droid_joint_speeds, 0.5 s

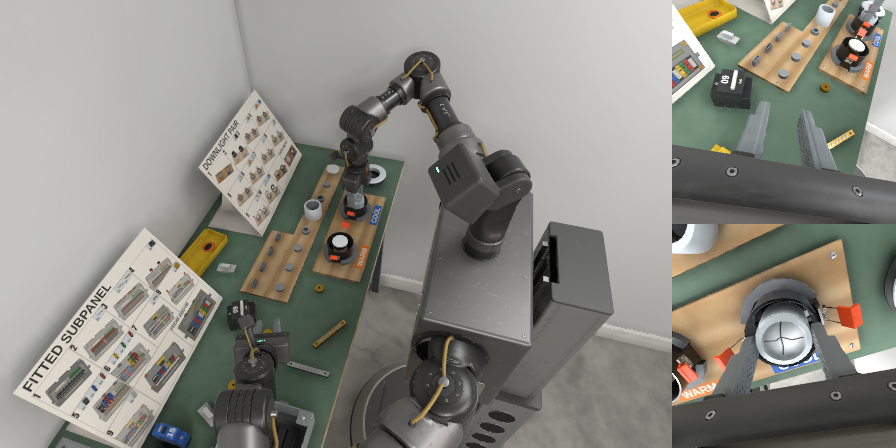R joints 119 61 -127 128 -74 4 160, 395 -403 63, 0 0 -100, -13 -99 0, 56. L joints 83 63 -83 136 -35 -4 -90, 450 146 160, 30 -78 -54, -93 -36 0, 30. Torso joints 706. Base. Camera 148 536 1024, 21 -63 -75, -95 -30 -2

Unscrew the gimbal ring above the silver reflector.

[0.02, 0.00, -0.03, 0.00, 0.02, 0.00, -2.08, 0.58, 0.00, 0.00, 0.00, 0.00, 0.00, 0.00, 0.00, 0.73, 0.000, 0.000, 0.000, 0.000]
